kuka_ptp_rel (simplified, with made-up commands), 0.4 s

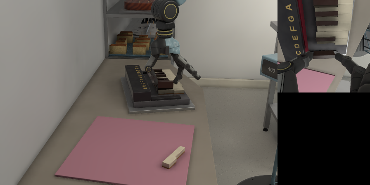R joints 74 36 51 122 -41 43 -157, 504 -288 117, -2 2 -100, -94 33 3, 61, tips 0 -42 175, 30 126 156, 0 42 179, -30 127 155. Torso joints 489. Base. Camera 1117 880 610, -36 -85 -39, -92 39 0

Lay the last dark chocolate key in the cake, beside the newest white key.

PTP_REL {A1 0.81, A2 0.22, A3 -0.29, A4 0.47, A5 -0.57, A6 -0.10, A7 -1.46}
GRIP(46.2)
